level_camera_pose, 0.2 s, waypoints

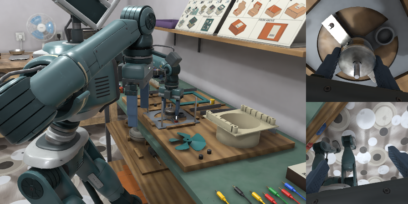R -32 233 606, 0 100 0, -18 0 -98, 110. L 87 473 1230, -1 100 0, 88 1 -48, 59. Base. Camera 1333, 0 33 95, 100 -1 0
R492558401500600500482500402110 L522618557499600500588501452059 B500500500

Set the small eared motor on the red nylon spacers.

L522618557500600500587500452070
